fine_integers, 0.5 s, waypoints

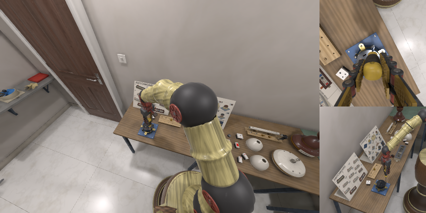R 501 315 234, -1 0 -100, -76 65 1, 31. Base. Camera 53 201 958, 64 4 -77, 7 -100 0
50120,31499,23379,13124,-28432,-123,3063,0,0,0

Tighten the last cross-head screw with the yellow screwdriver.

49981,31513,23189,1,-31345,-54,2152,21,-49,6
